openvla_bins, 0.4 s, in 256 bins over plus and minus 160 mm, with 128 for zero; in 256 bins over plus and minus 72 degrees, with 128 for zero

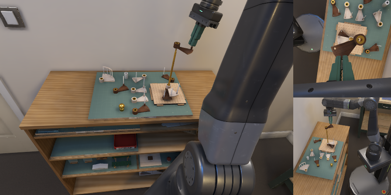R 177 -212 621, -27 76 59, -36 -65 67, 3. Base. Camera 1409, 7 -74 -67

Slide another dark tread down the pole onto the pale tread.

128 136 136 128 128 128 0 128 128 128
